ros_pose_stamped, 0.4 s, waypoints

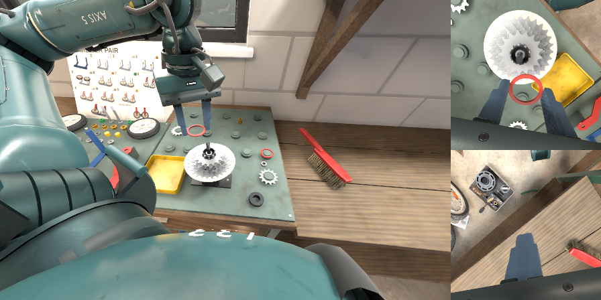R 361 -268 194, 0 0 -100, 0 100 0, 0. L 296 257 184, 0 1 -100, -83 55 1, 43. Base. Head 33 45. Camera 97 44 390, 59 39 -71, 55 -84 0
right_pose: {position: {x: 0.3606, y: -0.2678, z: 0.1943}, orientation: {x: -0.002, y: 1.000, z: 0.000, w: 0.000}}
right_gripper: {position: 0.0000}
left_pose: {position: {x: 0.2964, y: 0.2571, z: 0.1836}, orientation: {x: -0.474, y: 0.881, z: 0.006, w: 0.002}}
left_gripper: {position: 0.0433}
base: {forward: 0.0000, left: 0.0000, turn_left: 0.000}
head: {pan: 0.580, tilt: 0.786}

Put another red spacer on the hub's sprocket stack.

right_pose: {position: {x: 0.3606, y: -0.2677, z: 0.1944}, orientation: {x: -0.002, y: 1.000, z: 0.000, w: 0.000}}
left_pose: {position: {x: 0.2930, y: 0.2221, z: 0.1771}, orientation: {x: -0.473, y: 0.881, z: 0.003, w: 0.000}}
left_gripper: {position: 0.0316}
base: {forward: -0.0001, left: 0.0000, turn_left: 0.000}
head: {pan: 0.577, tilt: 0.786}
